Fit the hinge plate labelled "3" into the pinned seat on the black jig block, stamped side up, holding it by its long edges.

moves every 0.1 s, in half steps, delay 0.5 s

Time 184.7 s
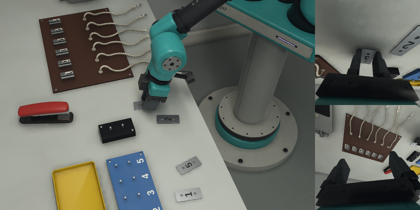C550 R458661529499600500573500432094 L496732450473596496513500401029

L450476431500488500500
L448494431500488500500
L453510440500492500500
L461516449499492501500
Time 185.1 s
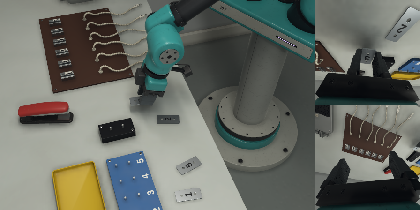C550 R458661529499600500573500432094 L493722446473596495517500401029

L475516464
L485512481
L493504493500498500500
L497504497500498500500
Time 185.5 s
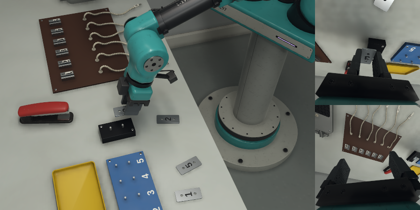C550 R458661529499600500573500432094 L482718432474596494525501403029

hold
hold
L501504501
L504510502500502500500
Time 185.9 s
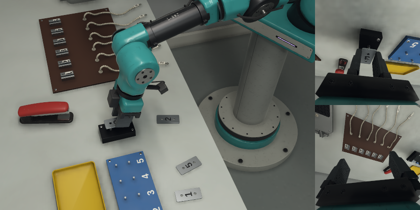C550 R458661529499600500573500432094 L478721425474596493528500404029

L504510502
L501506501
L500504500
L499504499
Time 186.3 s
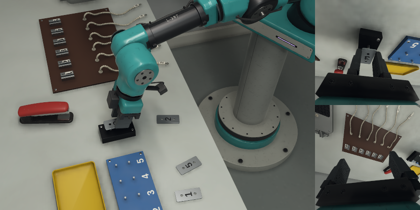C550 R458661529499600500573500432094 L477721425474596492529500404029

L496504498
L497506500
L500506500
L500506500
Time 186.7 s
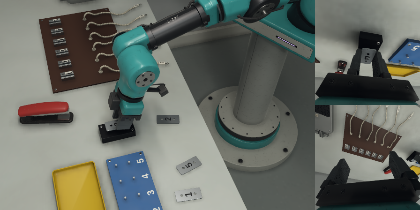C550 R458661529499600500573500432094 L478723425474596493528500404029

L500508500
L500510500
L500510500
L500508500
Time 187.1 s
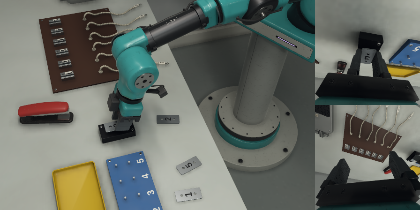C550 R458661529499600500573500432094 L478724425473596493528500404029

hold
hold
L500502500500500500515
hold
